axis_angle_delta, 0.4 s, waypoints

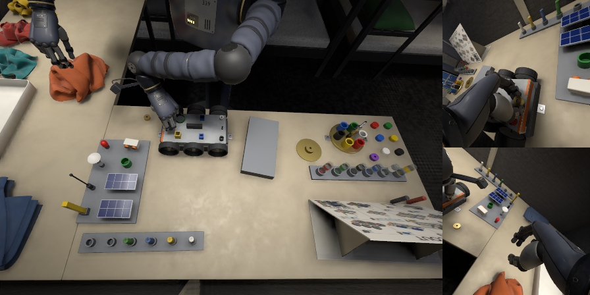R 482 -292 242, 0 1 -100, 91 42 0, 25, tips 15 27 124, 24 67 125, 6 67 125, -10 40 66, -21 39 59. L 475 30 78, 0 1 -100, -44 -90 -1, 19, tips 15 -30 124, 23 -65 125, 6 -64 124, -9 -40 61, -20 -39 55. Base. Camera 806 360 744, -44 -14 -89, -41 91 6

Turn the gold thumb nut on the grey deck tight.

right position: 0.0 0.1 0.0; rotation: -1.00 -0.09 -0.02 0.1; gripper: 2.5; thumb: 0.0 0.0 0.0; index: 0.0 0.0 0.0; middle: 0.0 0.0 0.0; ring: 0.0 0.0 0.0; little: 0.0 0.0 0.0
left position: 0.1 0.1 0.0; rotation: -0.01 0.00 -1.00 44.8; gripper: 0.4; thumb: 0.1 -0.9 -0.2; index: -0.1 0.4 -0.1; middle: 0.0 0.2 -0.1; ring: -0.1 0.0 -0.3; little: 0.0 0.0 -0.3
base: 0.0 0.0 0.0
